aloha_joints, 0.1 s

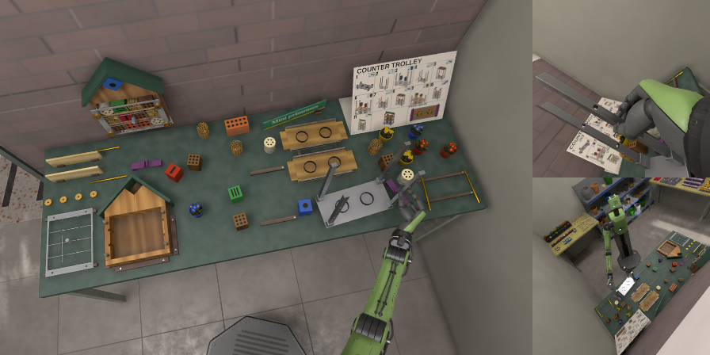R joints 32 22 41 18 109, 735 -395 208, 90 43 4, 43 -90 2, 12, tips 15 32 124, 20 58 126, 7 58 125, -10 35 62. Torso joints 747. Base. Camera 221 -14 1381, 38 8 -92, 20 -98 -1
[0.562, 0.385, 0.711, 0.308, 1.906, 0.12, 0.015, 0.032, 0.124, 0.020, 0.058, 0.126, 0.007, 0.058, 0.125, -0.010, 0.035, 0.062, 0.747, 0.000, 0.000, 0.000]

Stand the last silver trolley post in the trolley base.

[0.553, 0.389, 0.737, 0.279, 1.912, 0.00, 0.020, 0.070, 0.105, 0.020, 0.037, 0.116, 0.005, 0.040, 0.116, -0.010, 0.036, 0.062, 0.747, 0.000, 0.000, 0.000]
